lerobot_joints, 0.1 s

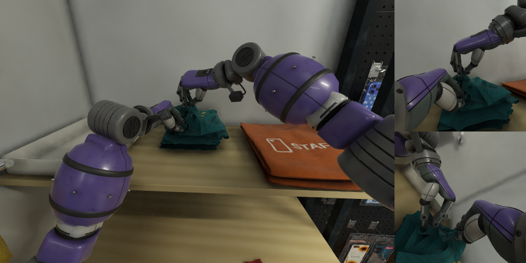R joints 118 13 -65 53 102 -51 -55, 689 64 1265, 55 30 -78, 7 91 40, 0, tips 13 37 125, 22 49 125, 6 53 126, -13 47 122. L joints 72 12 -15 108 20 -76 38, 639 79 1206, 52 -45 -72, -84 -14 -52, 0, tips 14 -43 123, 21 -54 126, 4 -50 124, -13 -52 121. Torso joints 460. Base. Head 3 22. Camera 166 5 1385, 93 5 -37, 5 -100 0
{"right_j1.pos": 118.1, "right_j2.pos": 13.1, "right_j3.pos": -64.7, "right_j4.pos": 53.0, "right_j5.pos": 102.4, "right_j6.pos": -50.8, "right_j7.pos": -55.4, "right_grip.pos": 0, "right_thumb_x.pos": 13.0, "right_thumb_y.pos": 37.4, "right_thumb_z.pos": 125.3, "right_index_x.pos": 22.2, "right_index_y.pos": 49.3, "right_index_z.pos": 125.4, "right_middle_x.pos": 6.4, "right_middle_y.pos": 52.6, "right_middle_z.pos": 126.2, "right_ring_x.pos": -12.5, "right_ring_y.pos": 46.8, "right_ring_z.pos": 122.1, "left_j1.pos": 72.0, "left_j2.pos": 11.8, "left_j3.pos": -14.9, "left_j4.pos": 107.8, "left_j5.pos": 20.1, "left_j6.pos": -76.5, "left_j7.pos": 38.2, "left_grip.pos": 0, "left_thumb_x.pos": 13.7, "left_thumb_y.pos": -42.7, "left_thumb_z.pos": 123.2, "left_index_x.pos": 21.5, "left_index_y.pos": -54.3, "left_index_z.pos": 125.8, "left_middle_x.pos": 4.0, "left_middle_y.pos": -50.4, "left_middle_z.pos": 124.1, "left_ring_x.pos": -12.7, "left_ring_y.pos": -51.5, "left_ring_z.pos": 120.9, "t1.pos": 460.2, "forward.pos": 0.0, "left.pos": 0.0, "turn_left.pos": 0.0, "pan.pos": 3.0, "tilt.pos": 22.0}

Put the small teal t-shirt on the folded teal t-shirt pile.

{"right_j1.pos": 118.1, "right_j2.pos": 13.0, "right_j3.pos": -64.7, "right_j4.pos": 53.0, "right_j5.pos": 102.4, "right_j6.pos": -50.7, "right_j7.pos": -55.4, "right_grip.pos": 0, "right_thumb_x.pos": 19.0, "right_thumb_y.pos": 72.4, "right_thumb_z.pos": 108.5, "right_index_x.pos": 18.8, "right_index_y.pos": 31.0, "right_index_z.pos": 117.0, "right_middle_x.pos": 5.2, "right_middle_y.pos": 41.0, "right_middle_z.pos": 120.0, "right_ring_x.pos": -12.5, "right_ring_y.pos": 46.6, "right_ring_z.pos": 122.0, "left_j1.pos": 72.5, "left_j2.pos": 11.8, "left_j3.pos": -15.2, "left_j4.pos": 107.6, "left_j5.pos": 20.1, "left_j6.pos": -76.8, "left_j7.pos": 38.6, "left_grip.pos": 24, "left_thumb_x.pos": 15.4, "left_thumb_y.pos": -25.9, "left_thumb_z.pos": 124.3, "left_index_x.pos": 20.8, "left_index_y.pos": -66.1, "left_index_z.pos": 125.2, "left_middle_x.pos": 4.1, "left_middle_y.pos": -64.9, "left_middle_z.pos": 125.3, "left_ring_x.pos": -12.7, "left_ring_y.pos": -65.4, "left_ring_z.pos": 122.3, "t1.pos": 460.5, "forward.pos": -0.1, "left.pos": 0.0, "turn_left.pos": 0.0, "pan.pos": 3.0, "tilt.pos": 22.1}
